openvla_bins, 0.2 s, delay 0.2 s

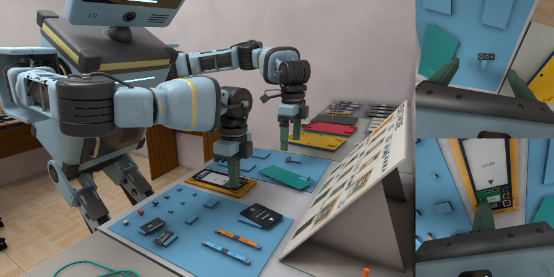R 68 112 688, 5 95 31, 57 -28 77, 0. L 257 8 834, 5 95 31, 58 -28 77, 100. Base. Camera 1098, -5 -95 -31

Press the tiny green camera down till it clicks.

117 125 122 128 128 128 0 128 128 128 128 128 128 231 128 128 128
